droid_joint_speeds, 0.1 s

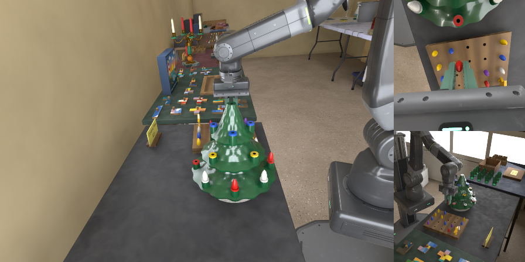R joints -8 23 88 0 69 -101, 507 -7 139, 0 0 -100, 95 32 0, 13. Torso joints 301. Base. Camera 300 649 478, 40 -77 -50, -90 -42 -9

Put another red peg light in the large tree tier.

[-0.42, -0.06, 0.13, 0.02, -0.08, 0.39, 1.00, 0.000, 0.000, 0.000, 0.00]
